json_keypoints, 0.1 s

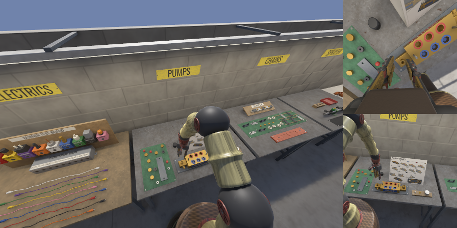R 533 137 141, 0 -1 -100, -24 -97 1, 36. Base. Camera 62 200 1058, 72 5 -69, 7 -100 0
{"arm": {"points": [532.4, 138.6, 260.7, 539.4, 164.6, 140.5, 525.8, 110.2, 141.0]}, "base": [0.0, 0.0, 0.000]}

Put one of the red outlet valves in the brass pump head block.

{"arm": {"points": [543.5, 191.6, 252.8, 548.0, 219.0, 132.7, 539.1, 163.7, 132.9]}}
